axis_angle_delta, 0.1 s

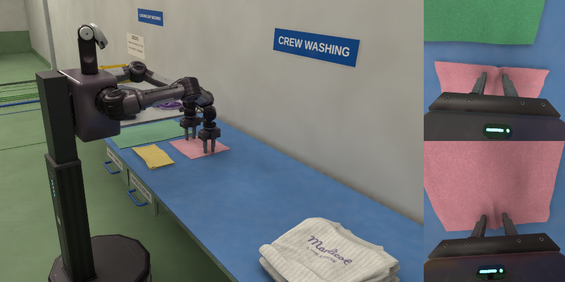R 584 -168 836, 0 0 -100, 100 -9 0, 35. L 604 35 836, 1 0 -100, 100 -9 1, 35. Base. Camera -479 -1546 1629, 57 72 -39, 79 -61 2

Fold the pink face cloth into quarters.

right position: -0.1 0.0 -0.5; rotation: 0.57 0.82 0.05 0.1; gripper: 2.5
left position: 0.1 0.0 -0.4; gripper: 2.5
base: 0.0 0.0 0.0
